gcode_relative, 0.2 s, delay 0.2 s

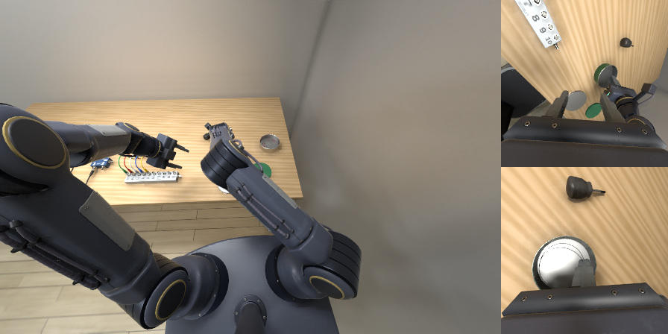R 646 55 38, 44 -1 -90, 66 -67 33, 0. L 483 219 179, 31 -38 -87, 75 -46 47, 60. Camera 44 -7 717, 56 -7 -82, -11 -99 0

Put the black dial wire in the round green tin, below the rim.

T1 G91 G1 X-0.1 Y0.7 Z-2.0 A0.3 B0.1 C0.0 S13.0
